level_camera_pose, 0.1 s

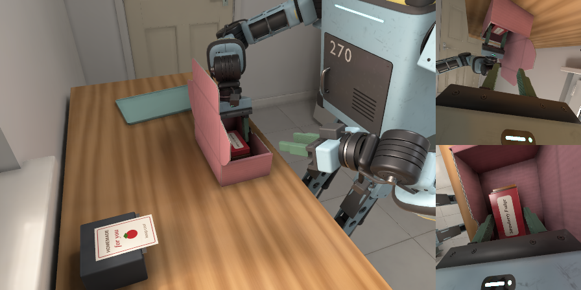R 54 520 724, 12 94 -33, -94 0 -35, 63. L 163 375 516, -63 36 69, -74 -2 -67, 39. Base. Camera 1434, 1 60 80, 100 -1 0
R514630431512594467406500465063 L541594379437536569426498433039 B500500500

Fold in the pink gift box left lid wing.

R514627431512594468406500466063 L541594379437537569426498433039
